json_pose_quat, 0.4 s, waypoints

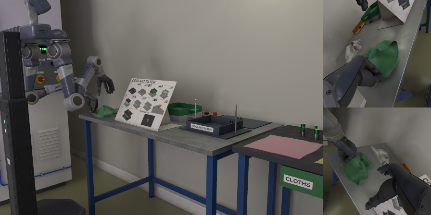R 393 -166 1033, 0 0 -100, 91 42 0, 96, tips 15 -12 123, 21 106 124, 4 106 125, -13 107 122, -28 104 102. L 408 16 889, 0 0 -100, -79 62 0, 0, tips 15 -39 126, 22 -51 126, 3 -49 126, -12 -47 122, -27 -49 109. Base. Camera -670 -1839 1270, 68 72 -17, 72 -69 -1
{"right": {"position": [0.393, -0.166, 1.033], "rotation": [0.001, 0.539, 0.843, 0.000], "gripper": 0.096, "thumb": [0.015, -0.012, 0.123], "index": [0.021, 0.106, 0.124], "middle": [0.004, 0.106, 0.125], "ring": [-0.013, 0.107, 0.122], "little": [-0.028, 0.104, 0.102]}, "left": {"position": [0.408, 0.016, 0.889], "rotation": [0.000, -0.437, 0.899, 0.002], "gripper": 0.000, "thumb": [0.015, -0.039, 0.126], "index": [0.022, -0.051, 0.126], "middle": [0.003, -0.049, 0.126], "ring": [-0.012, -0.047, 0.122], "little": [-0.027, -0.049, 0.109]}, "base": [0.000, 0.000, 0.000]}

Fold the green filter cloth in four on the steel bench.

{"right": {"position": [0.393, -0.165, 1.033]}, "left": {"position": [0.418, 0.016, 0.932], "rotation": [0.014, -0.453, 0.891, -0.027], "thumb": [0.022, -0.087, 0.096], "index": [0.018, -0.024, 0.112], "middle": [0.006, -0.035, 0.117], "ring": [-0.012, -0.048, 0.122], "little": [-0.028, -0.049, 0.109]}}
